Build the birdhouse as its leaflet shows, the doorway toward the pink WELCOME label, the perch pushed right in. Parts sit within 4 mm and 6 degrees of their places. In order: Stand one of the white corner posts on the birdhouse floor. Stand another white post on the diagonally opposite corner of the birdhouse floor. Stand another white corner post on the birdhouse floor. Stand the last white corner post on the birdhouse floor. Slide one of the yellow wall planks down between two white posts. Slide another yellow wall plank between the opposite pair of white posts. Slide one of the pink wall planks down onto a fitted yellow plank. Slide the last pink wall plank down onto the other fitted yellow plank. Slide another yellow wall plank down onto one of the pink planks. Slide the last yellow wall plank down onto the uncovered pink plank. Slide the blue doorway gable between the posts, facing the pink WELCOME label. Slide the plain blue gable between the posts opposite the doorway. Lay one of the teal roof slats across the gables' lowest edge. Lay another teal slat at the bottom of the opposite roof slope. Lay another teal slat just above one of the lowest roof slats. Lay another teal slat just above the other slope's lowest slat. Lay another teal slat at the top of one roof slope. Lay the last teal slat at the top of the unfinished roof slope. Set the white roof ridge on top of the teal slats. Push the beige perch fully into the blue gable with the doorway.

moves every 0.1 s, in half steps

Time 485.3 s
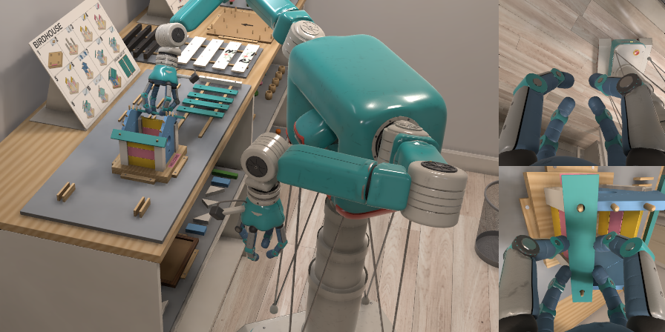C535 R445737651486582445416461463037t500474622i524500623m500525623r475500623e500665727 L513716488499600501411499545026t500519623i520500623m500480623r480500624e580660462

hold
Rt500506498i492499497m499491497r509499497
Rt500501499i498500499m500498499r502500499
Rt500499500i501500500m500501500r499500500
Rt500498500i502500500m500502500r498500500
Rt500498500i502500500m500502500r498500500
hold
Rt500499500i501500500m500501500
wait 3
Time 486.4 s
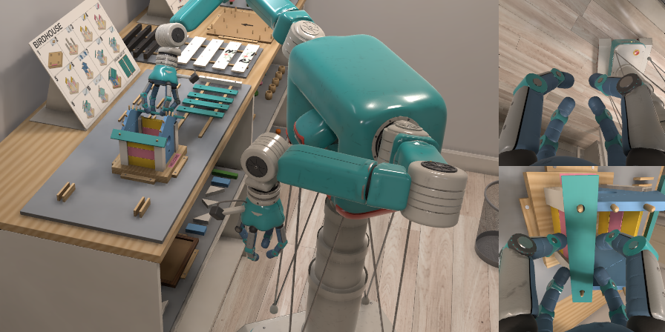C535 R445737651486582445416461463044t500471623i528500623m500528623r472500623e500665727 L513716488499600501411499545026t500519623i520500623m500480623r480500624e580660462

hold
hold
R501494503
R504482511t500496500i506500500m500505500r495500500
R509470522502500501500
R521462547507500499500
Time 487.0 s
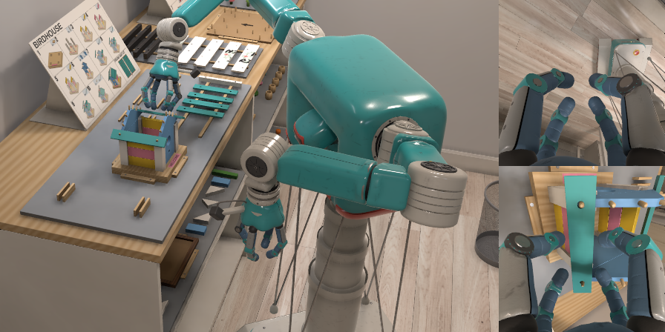C535 R446733654486583446416461462051t500467623i532500623m500532623r468500623e503665729 L513716488499600501411499545026t500519623i520500623m500480623r480500624e580660462

R532464570516500495500
R546484591526500493500m500501500
R553508603536500491500t500499501
R557530608539500490500
R557544605539498489500
